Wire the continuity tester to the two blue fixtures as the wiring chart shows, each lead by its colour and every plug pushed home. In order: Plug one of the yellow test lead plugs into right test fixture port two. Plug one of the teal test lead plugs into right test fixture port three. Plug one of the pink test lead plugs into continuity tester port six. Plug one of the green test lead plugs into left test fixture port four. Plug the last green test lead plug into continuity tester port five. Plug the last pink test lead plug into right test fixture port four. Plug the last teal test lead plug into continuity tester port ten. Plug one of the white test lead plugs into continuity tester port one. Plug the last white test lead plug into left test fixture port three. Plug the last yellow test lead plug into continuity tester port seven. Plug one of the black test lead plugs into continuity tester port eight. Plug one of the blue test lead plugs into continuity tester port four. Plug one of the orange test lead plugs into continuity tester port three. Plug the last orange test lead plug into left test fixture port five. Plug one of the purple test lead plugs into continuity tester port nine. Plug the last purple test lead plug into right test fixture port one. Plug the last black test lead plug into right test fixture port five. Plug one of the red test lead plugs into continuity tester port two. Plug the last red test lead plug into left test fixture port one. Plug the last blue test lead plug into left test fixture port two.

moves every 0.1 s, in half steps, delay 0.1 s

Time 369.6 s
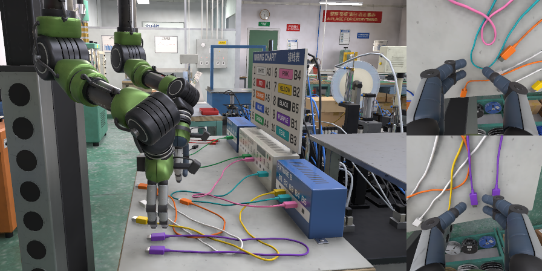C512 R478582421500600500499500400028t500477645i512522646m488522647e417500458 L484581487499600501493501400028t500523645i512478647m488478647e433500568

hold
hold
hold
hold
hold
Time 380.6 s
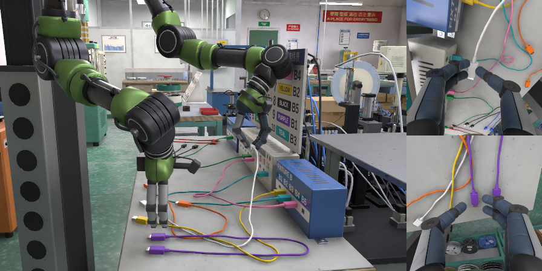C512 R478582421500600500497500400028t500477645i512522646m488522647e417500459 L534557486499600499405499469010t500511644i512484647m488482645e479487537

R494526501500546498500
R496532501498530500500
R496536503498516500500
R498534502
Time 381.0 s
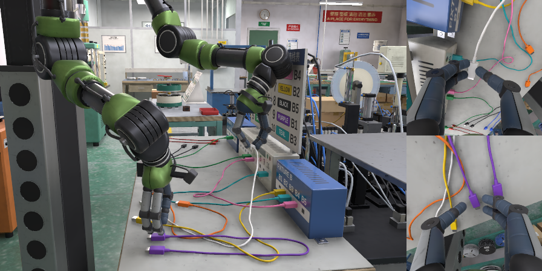C512 R478586421500600500472500404028t500477645i512522646m488522647e415500461 L534557486499600499405499469010t500511644i512484647m488482645e479487537

R498528502
hold
R498508500
hold
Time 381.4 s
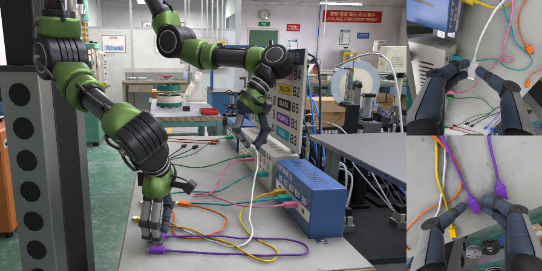C512 R478591421500600500470500405028t500477645i512522646m488522647e416500460 L534557486499600499405499469010t500511644i512484647m488482645e479487537

hold
hold
Rt500500501
Rt500503500i500496500m500496500
R498500502t500504500m500495500
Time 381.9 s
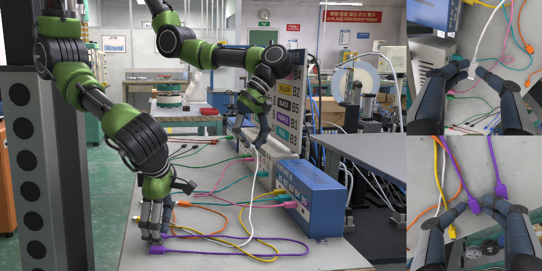C512 R478591421500600500470500405028t500477645i512522646m488522647e416500460 L534557486499600499405499469010t500511644i512484647m488482645e479487537

R498498502500500500500t500505500i500496500m500495500
Rt500505500i500495500m500495500
R498500502t500504500m500495500
Rt500505500i500495500m500495500
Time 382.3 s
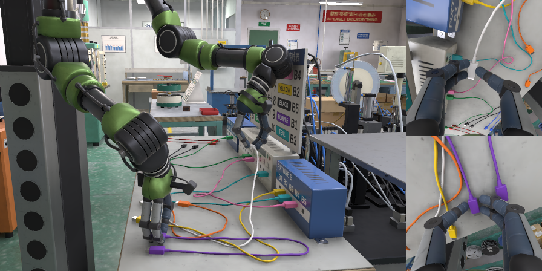C512 R478591421500600500470500405017t500482645i512517646m488517647e416500460 L534557486499600499405499469010t500511644i512484647m488482645e479487537

Rt500499500i500495500m500499500
Rt500499500i500495500
R498500500t500507498i500496499m500494498
R498494500t500519492i500489495m500486494
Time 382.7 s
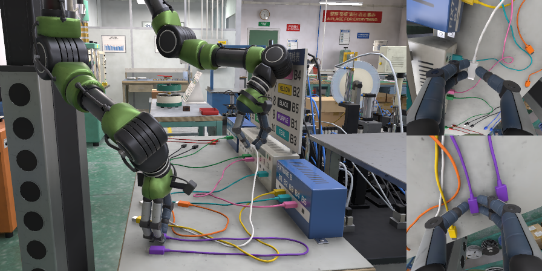C512 R478591421500600500470500405015t500482646i512513647m488515647e416500460 L534557486499600499405499469010t500511644i512484647m488482645e479487537

R498484502500502500500t500528485i500482490m500478490
R504466514500506500500t500529484i500478489m500476489
R512448529500512500500t500527485i500478489
R526440555500520500500t500526486i500477489
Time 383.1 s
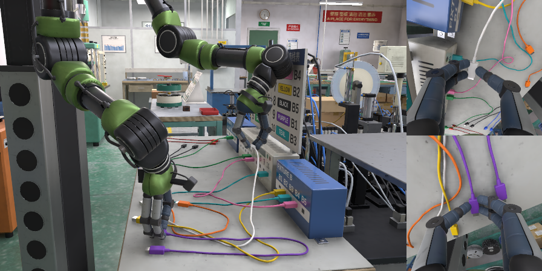C512 R478588422500600500468500405010t500486644i512513646m488514646e415500460 L534557486499600499405499469010t500511644i512484647m488482645e479487537

R539440577500526500500
R551452596502528498500
R559466607502528498500
R560478615502526498500
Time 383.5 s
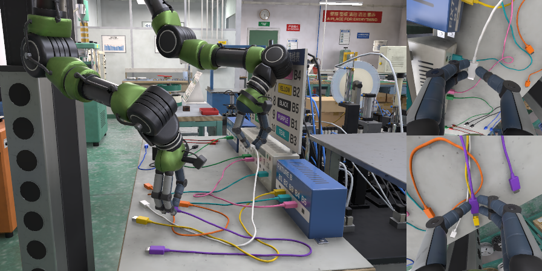C512 R485580433499600499456499410010t500486644i512513646m488514646e409498463 L534557486499600499405499469010t500511644i512484647m488482645e479487537

R557486619502524498500
R541492624502520498500
R522502628502516498500
R504514631502512498500
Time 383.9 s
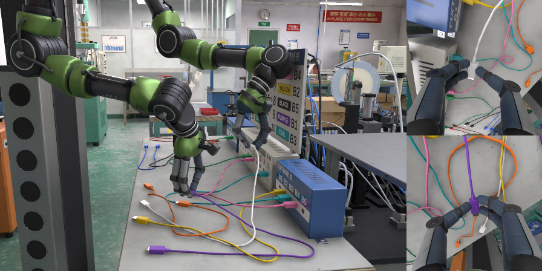C512 R493578452499600499445499417010t500486644i512513646m488514646e404498459 L534557486499600499405499469010t500511644i512484647m488482645e479487537

R493528628502508498500
R481546616502506498500
R473560599
R467562569
